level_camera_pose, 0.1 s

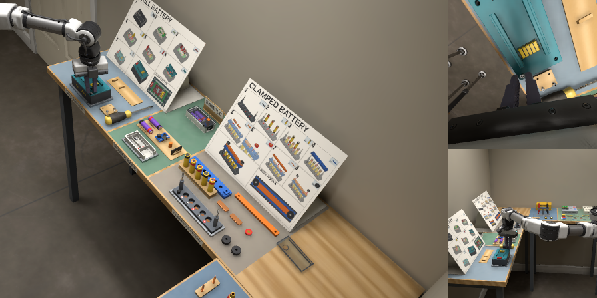R -301 1038 1303, 0 100 0, 90 0 43, 13. Base. Camera 1111, 12 69 72, 99 -17 0
R425759576500600500590500543013 B500500500

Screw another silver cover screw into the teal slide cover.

R425759576500600500562500578013
